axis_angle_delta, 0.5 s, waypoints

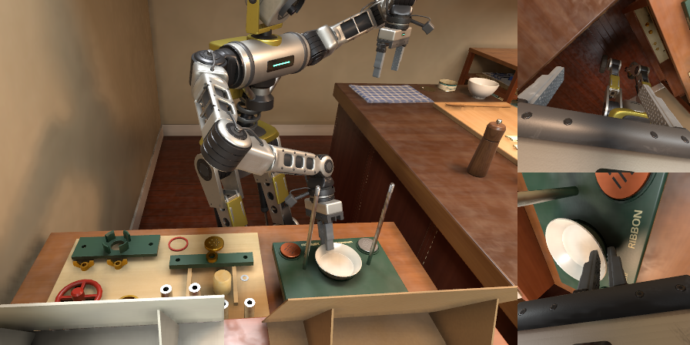R 455 -163 55, 42 -19 -89, -81 35 -46, 13. L 318 256 411, 0 0 -100, 0 -100 0, 110. Base. Camera 775 -802 703, -57 63 -54, 72 69 5

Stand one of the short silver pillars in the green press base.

right position: -2.8 -1.7 3.4; rotation: -0.47 0.52 0.71 8.1
left position: 0.0 0.0 0.0
base: 0.0 0.0 0.0
